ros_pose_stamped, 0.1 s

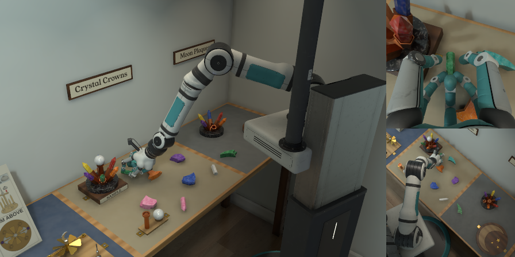R 510 544 837, 49 40 -77, -13 -84 -52, 33, tips 0 -41 147, 38 -12 147, 9 9 145, 12 -17 103, -12 -6 145. Camera -797 1010 1776, 76 -45 -47, -51 -86 1
pose: {position: {x: 0.5104, y: 0.5438, z: 0.8367}, orientation: {x: -0.932, y: 0.132, z: -0.230, w: 0.248}}
gripper: {position: 0.0333}
thumb: {thumb_x: 0.0000, thumb_y: -0.0407, thumb_z: 0.1465}
index: {index_x: 0.0385, index_y: -0.0124, index_z: 0.1467}
middle: {middle_x: 0.0090, middle_y: 0.0092, middle_z: 0.1450}
ring: {ring_x: 0.0117, ring_y: -0.0167, ring_z: 0.1032}
little: {little_x: -0.0121, little_y: -0.0057, little_z: 0.1453}

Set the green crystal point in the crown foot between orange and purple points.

pose: {position: {x: 0.5166, y: 0.5167, z: 0.8609}, orientation: {x: -0.946, y: 0.129, z: -0.186, w: 0.234}}
gripper: {position: 0.0183}
thumb: {thumb_x: 0.0000, thumb_y: -0.0406, thumb_z: 0.1471}
index: {index_x: 0.0389, index_y: -0.0126, index_z: 0.1469}
middle: {middle_x: -0.0004, middle_y: 0.0000, middle_z: 0.1378}
ring: {ring_x: 0.0120, ring_y: -0.0169, ring_z: 0.1038}
little: {little_x: -0.0020, little_y: 0.0000, little_z: 0.1393}
